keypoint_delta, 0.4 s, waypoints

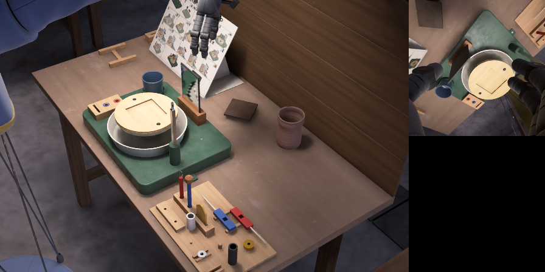R 4 959 1560, -8 99 -9, -33 -11 -94, 101, tips 0 -63 176, 15 61 178, -15 61 178. Base. Camera 2106, 0 65 76, 100 0 0

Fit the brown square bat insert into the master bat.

R480485543513502496504497490t500499500i500500500m500500500 B500500500
